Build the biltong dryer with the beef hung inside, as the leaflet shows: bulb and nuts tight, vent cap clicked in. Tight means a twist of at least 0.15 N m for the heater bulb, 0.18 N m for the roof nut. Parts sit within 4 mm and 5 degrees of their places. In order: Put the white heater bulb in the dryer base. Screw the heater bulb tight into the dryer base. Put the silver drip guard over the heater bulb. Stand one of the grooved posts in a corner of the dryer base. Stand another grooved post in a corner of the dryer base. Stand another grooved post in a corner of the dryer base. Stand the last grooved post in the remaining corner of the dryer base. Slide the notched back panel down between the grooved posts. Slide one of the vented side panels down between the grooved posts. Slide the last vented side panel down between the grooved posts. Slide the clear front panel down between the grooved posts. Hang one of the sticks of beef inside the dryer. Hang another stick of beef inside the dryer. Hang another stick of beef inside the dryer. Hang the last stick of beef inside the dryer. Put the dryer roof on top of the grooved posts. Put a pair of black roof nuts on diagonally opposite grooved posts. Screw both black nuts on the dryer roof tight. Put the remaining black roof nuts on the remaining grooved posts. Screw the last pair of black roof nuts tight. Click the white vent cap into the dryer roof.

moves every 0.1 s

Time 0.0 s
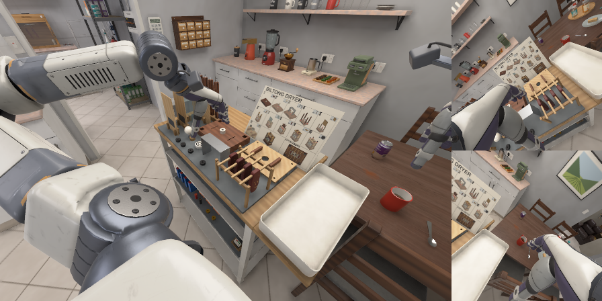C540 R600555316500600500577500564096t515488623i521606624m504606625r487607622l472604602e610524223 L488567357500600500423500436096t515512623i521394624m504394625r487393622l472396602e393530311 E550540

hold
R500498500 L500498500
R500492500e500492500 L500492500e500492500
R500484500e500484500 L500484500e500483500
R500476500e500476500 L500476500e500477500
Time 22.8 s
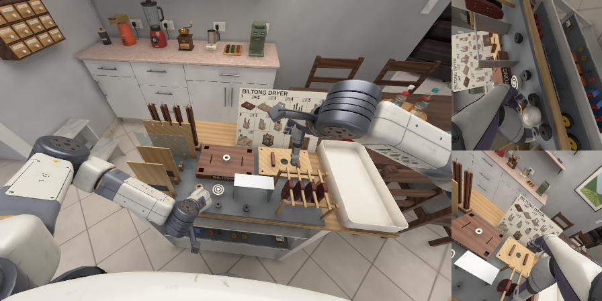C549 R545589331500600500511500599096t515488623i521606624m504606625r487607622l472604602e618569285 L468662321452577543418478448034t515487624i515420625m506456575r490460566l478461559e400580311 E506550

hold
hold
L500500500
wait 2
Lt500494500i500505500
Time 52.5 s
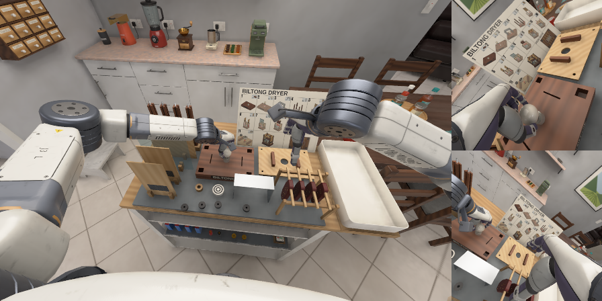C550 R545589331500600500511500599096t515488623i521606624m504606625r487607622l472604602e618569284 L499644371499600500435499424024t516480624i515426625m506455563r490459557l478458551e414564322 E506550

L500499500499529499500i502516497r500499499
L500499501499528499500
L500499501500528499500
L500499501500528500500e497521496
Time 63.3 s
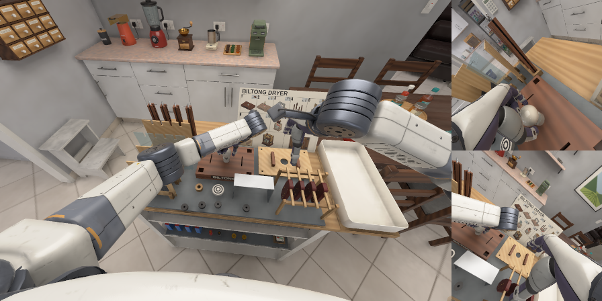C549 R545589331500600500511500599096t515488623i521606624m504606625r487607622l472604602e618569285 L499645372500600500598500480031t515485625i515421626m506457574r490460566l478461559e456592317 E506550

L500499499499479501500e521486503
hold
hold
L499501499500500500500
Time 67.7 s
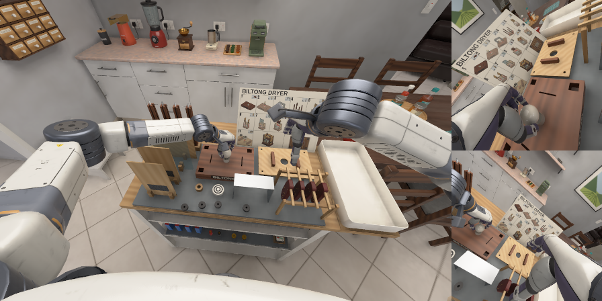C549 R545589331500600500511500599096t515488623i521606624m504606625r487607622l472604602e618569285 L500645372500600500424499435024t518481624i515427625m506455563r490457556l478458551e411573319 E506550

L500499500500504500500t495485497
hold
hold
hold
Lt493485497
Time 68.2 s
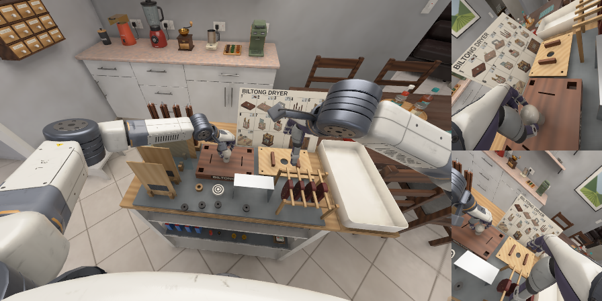C549 R545589331500600500511500599096t515488623i521606624m504606625r487607622l472604602e618569285 L500645372500600500422499437025t518481624i514427625m506455563r490457556l478458551e411573319 E506550

Rr500497501
Ri501500500m501500500r500476499l501488505
Ri502500500m502500500r501442481l504457504
Ri502500500r502440455l507437480
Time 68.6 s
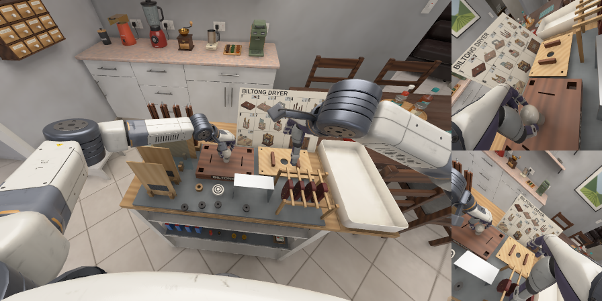C549 R545589331500600500511500599096t515488623i522605624m505606625r487577620l473587608e618569285 L500645372500600500422499437025t517481625i514427625m506455563r490457556l478458551e411573319 E506550

Rr503463450l505450456
Rr501489468l502478458
Rr501499489l500498477
Rl501501494 Lt492485497i503515497
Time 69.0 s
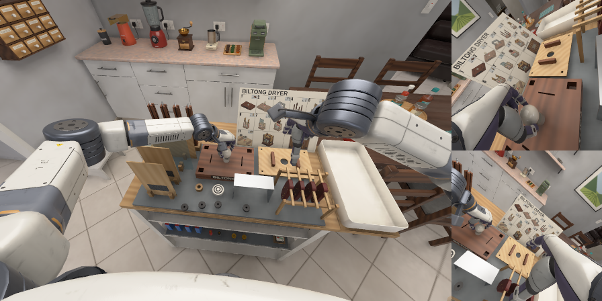C549 R545589331500600500511500599096t515488623i523606624m506606625r490539571l478538564e618569285 L500645372500600500422499437025t517481625i514427625m506455563r490457556l478458551e411573319 E506550

R498503500t500508501i501489501m500492500r500501495l501501496 Lt495490498i502510498
R494512500t500512501i501485501m500488500r500501496 Lt499498500i500502500
R488524500501500500500t500513501i500487500m500488500 Lt501501500i500498500
R481538501t500511500i500496500m500488500 Lt501503500i500496500
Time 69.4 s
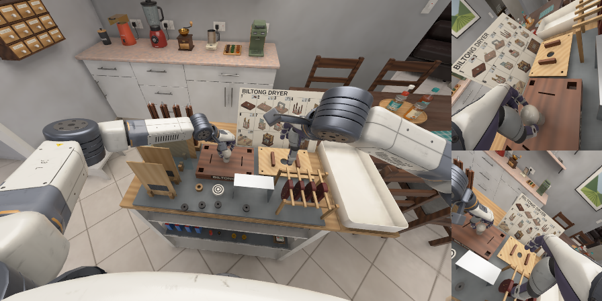C549 R543593331500600500511500599079t515499624i524591625m506595625r490540567l479539560e617571285 L500645372500600500422499437027t517482625i514426626m506455563r490457556l478458551e411573319 E506550

R476548501502500500500t500506500i500496500m500495500 L500496500t500506500i500493500m500500501r500500501l500500501
R473555501502500500500t500504500i500497500m500495500 L500487500t498509500i500491500m500501505r500501502l501502503
R473555501503500500500t500505500i500496500m500499500r500500499e482530503 L499475500t498505500i500494500m500502507r500502506l500501503
R474553500t500501500i500499500m500498500e481527503 L499460500m500501507r500501504l501502505
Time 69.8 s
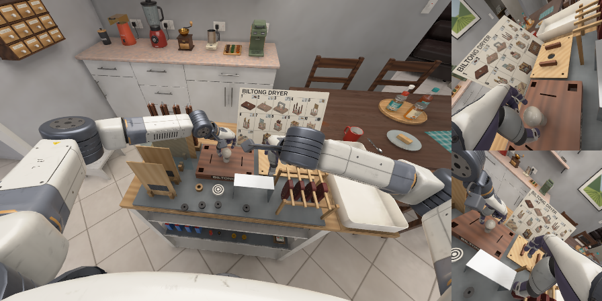C550 R533613332500600503511497599067t515506624i524587625m506588625r490540566l479539560e610583287 L500641372500600500422499438038t516490625i515417626m506457567r490458559l478460554e410571319 E506550

R476548500502500500500e482524502 L500449500m500500506l500500503
R482536500i500501500 L501443499r500502503l500500503
R488524500502500500500 L500441499m500500503r500502503l500500502e495470502
R495511500501500500500 L500440500r500501503e495468501
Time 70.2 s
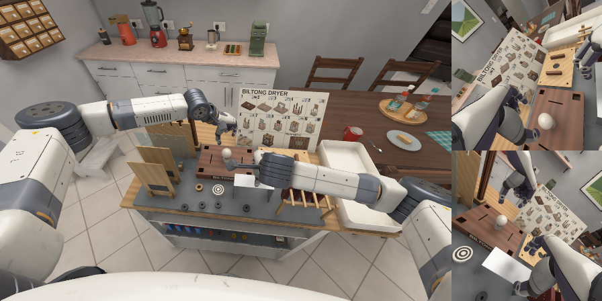C549 R526628332501600505511495599066t515506624i524587625m506588625r490540566l479539560e604591288 L500620372500600500422500437038t515490625i515417626m506457573r490461564l478460558e408561320 E506550

L500440500l501500501
L501440500r500499502l501500501
L499443501500498500500
L496451504500493500500l500501501
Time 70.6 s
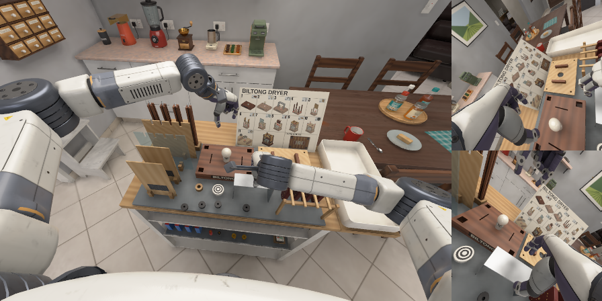C549 R525628332501600505511495599066t515506624i524588625m506588625r490540566l479539560e604591288 L499597372500600500422500437038t515490625i515417626m506457574r490460566l479460559e407550320 E506550

L492462506500487500500e499476498
L490478508499483500500
L488490508500480500500
L487498509500478500500
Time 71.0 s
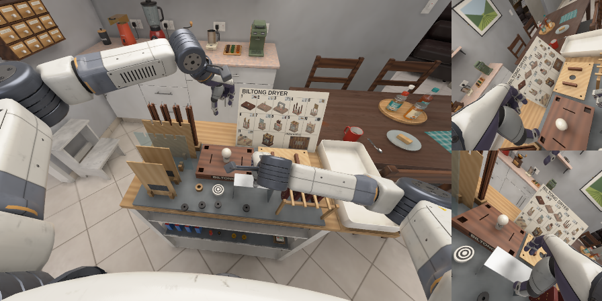C549 R525629332501600505511495599066t515506624i524588625m506588625r490540566l479539560e604591288 L496586375500600500437500422038t515490625i515417626m506457574r490460566l478461560e406543319 E506550

L486499510500476500500
L484500512500473500500
L483500513500470501500
L481500514500467501500e509491503
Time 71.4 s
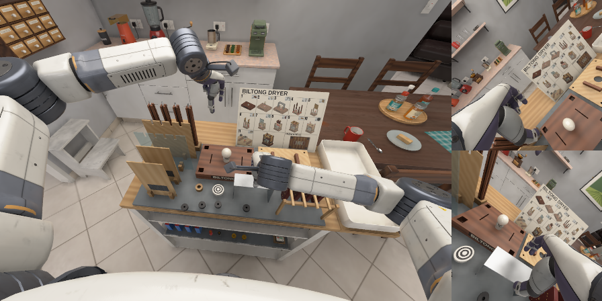C549 R525629332501600505511495599066t515506624i524588625m506588625r490540566l479539560e604591288 L490586379500600500468500405038t515490625i515417626m506457574r490460566l478461560e407541319 E506550

L481500514500466501500e512490504
L480500514500465500500
L480500514500466500500
L480500515500466500500
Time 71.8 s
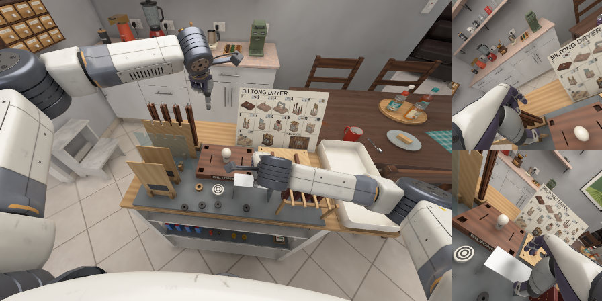C549 R525629332501600505511495599066t515506624i524588625m506588625r490540566l479539560e604591288 L482586384501600499513499401038t515490625i515417626m506457574r490460566l478461560e411539321 E506550

L480500515500466501500
L481501514500466501500e521497507
L481500514500466501500e523496507
L481500514500465501500e525497507
